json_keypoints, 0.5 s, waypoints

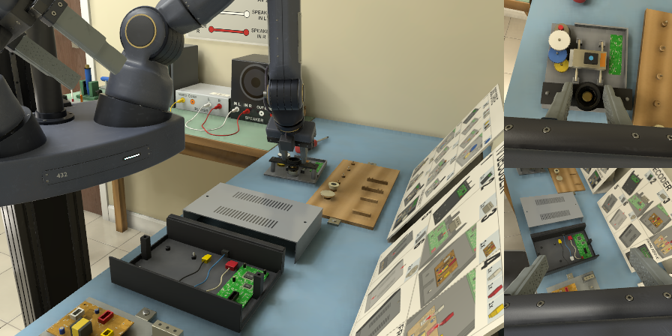R 415 -130 363, 24 70 -67, 95 -3 30, 110. L 259 481 60, -21 50 -84, 92 39 0, 40. Base. Camera 883 -364 454, -62 68 -38, 73 69 4
{"right": {"points": [386.8, -214.7, 443.7, 353.5, -128.3, 343.4, 477.2, -132.4, 383.1]}, "left": {"points": [284.0, 420.2, 160.1, 286.6, 492.5, 59.7, 231.0, 469.1, 59.5]}, "base": [0.0, 0.0, 0.000]}

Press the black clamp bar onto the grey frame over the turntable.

{"right": {"points": [387.0, -214.7, 443.4, 353.7, -128.1, 343.3, 477.4, -132.3, 382.9]}, "left": {"points": [282.8, 420.1, 167.4, 286.1, 491.4, 66.4, 230.5, 468.0, 66.1]}, "base": [0.1, 0.0, 0.000]}
